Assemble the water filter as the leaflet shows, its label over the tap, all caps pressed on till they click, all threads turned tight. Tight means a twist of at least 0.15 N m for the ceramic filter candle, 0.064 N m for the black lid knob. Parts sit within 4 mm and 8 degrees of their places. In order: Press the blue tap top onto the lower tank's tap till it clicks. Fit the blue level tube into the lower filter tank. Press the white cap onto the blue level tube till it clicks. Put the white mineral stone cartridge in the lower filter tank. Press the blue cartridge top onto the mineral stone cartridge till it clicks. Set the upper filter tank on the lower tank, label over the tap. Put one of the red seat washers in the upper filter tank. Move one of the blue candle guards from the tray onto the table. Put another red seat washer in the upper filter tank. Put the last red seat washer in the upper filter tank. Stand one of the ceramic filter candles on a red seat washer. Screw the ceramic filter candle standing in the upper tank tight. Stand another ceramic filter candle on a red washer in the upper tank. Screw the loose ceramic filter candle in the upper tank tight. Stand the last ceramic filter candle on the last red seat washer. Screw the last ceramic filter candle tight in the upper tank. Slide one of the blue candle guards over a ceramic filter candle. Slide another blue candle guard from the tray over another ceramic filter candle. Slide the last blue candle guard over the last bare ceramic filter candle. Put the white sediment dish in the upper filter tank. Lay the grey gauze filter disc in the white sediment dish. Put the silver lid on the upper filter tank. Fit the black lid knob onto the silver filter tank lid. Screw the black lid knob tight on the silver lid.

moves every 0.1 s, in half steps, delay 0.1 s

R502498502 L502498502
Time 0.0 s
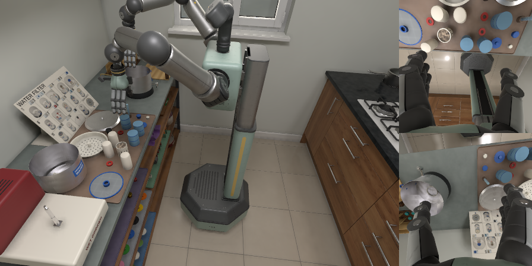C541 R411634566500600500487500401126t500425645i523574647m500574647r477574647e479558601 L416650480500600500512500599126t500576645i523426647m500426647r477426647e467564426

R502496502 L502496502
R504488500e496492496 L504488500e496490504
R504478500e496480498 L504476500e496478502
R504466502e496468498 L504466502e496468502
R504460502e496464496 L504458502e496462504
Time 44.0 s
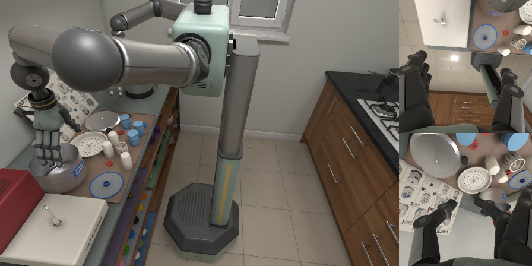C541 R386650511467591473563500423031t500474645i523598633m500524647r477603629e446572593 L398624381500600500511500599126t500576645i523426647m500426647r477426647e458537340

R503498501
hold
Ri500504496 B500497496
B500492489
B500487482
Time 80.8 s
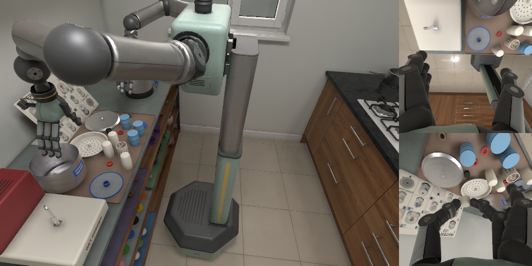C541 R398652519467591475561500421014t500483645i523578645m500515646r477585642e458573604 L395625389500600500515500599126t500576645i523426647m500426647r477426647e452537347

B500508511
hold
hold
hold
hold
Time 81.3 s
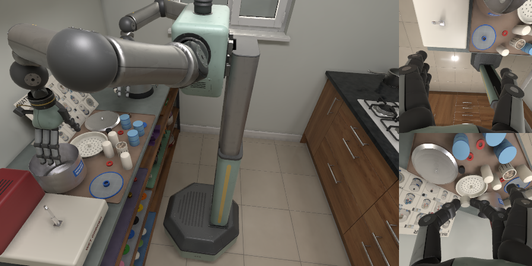C541 R396652514468591473563500422014t500483645i523578645m500515646r477585642e452573598 L397625383500600500512500599126t500576645i523426647m500426647r477426647e456537341

hold
hold
R504500512
R506502530
R512506558
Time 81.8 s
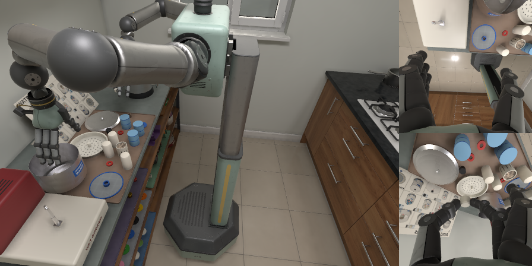C541 R397652516467591474563500422014t500483645i523578645m500515646r477585642e453573598 L397625383500600500512500599126t500576645i523426647m500426647r477426647e456538341

R516508584
R519512607
R520514621500498500500
R521514623
R520514625
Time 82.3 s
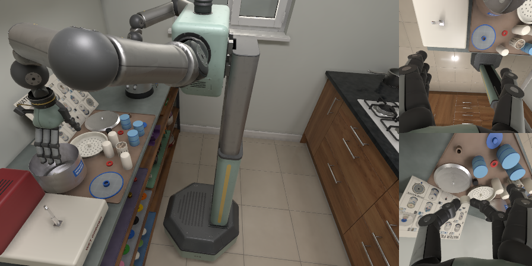C541 R401655542468591473564500423014t500483645i523578645m500515646r477586642e473575610 L397624383500600500512500599126t500576645i523426647m500426647r477426647e456538341

R519514624500498500500
R519514624
R519514624
R521514623500500500500
R521514623
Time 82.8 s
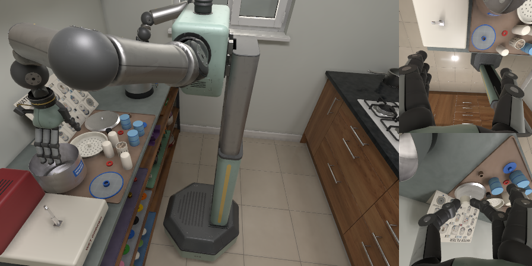C541 R406660576468591472565499424014t500483645i523578645m500515646r477586642e496574616 L397625383500600500512500599126t500576645i523426647m500426647r477426647e456537341

R521514623500500500500
R520514621499498498500
R520514621
R520514621
R520514618t500511496m500484494
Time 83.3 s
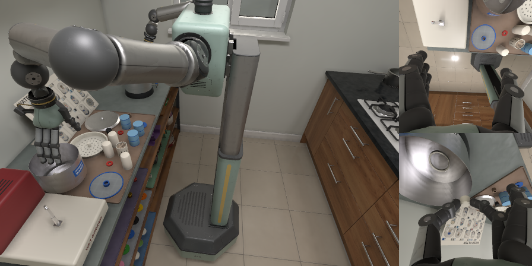C541 R411664611469590471565498424014t500483645i523578645m500515646r477586642e503574617 L397624383500600500512500599126t500576645i523426647m500426647r477426647e456537341

R518512619500500500500t500510496m500486494e463500499
R518516615t500511496m500484494
R514526596t500510496m500486494
R513542564t500512496m500483493
R508528531t500514494m500480491
